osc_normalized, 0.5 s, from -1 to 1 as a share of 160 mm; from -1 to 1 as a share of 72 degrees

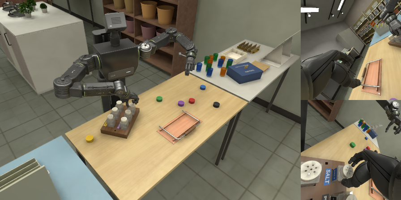R 357 -34 107, -1 0 -100, -20 98 0, 45, tips 13 10 105, 20 68 105, 5 68 105, -8 34 54, -18 33 49. L 401 358 252, 38 -33 -86, -66 55 -50, 49, tips 13 -8 105, 20 -70 105, 5 -70 105, -8 -34 55, -17 -32 50. Base. Camera 1330 -464 970, -68 40 -61, 49 87 2

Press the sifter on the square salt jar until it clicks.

[-0.020, 0.064, 0.103, 0.039, 0.005, 0.000, -0.15, 0.000, 0.000, 0.000, 0.000, 0.000, 0.000, 0.000, 0.000, 0.000, 0.000, 0.000, 0.000, 0.000, 0.000, 0.000, 0.000, 0.000, 0.000, 0.000, 0.000, 0.000, -0.20, 0.000, 0.000, 0.000, 0.000, 0.000, 0.000, 0.000, 0.000, 0.000, 0.000, 0.000, 0.000, 0.000, 0.000, 0.000, 0.000, 0.000, 0.000]
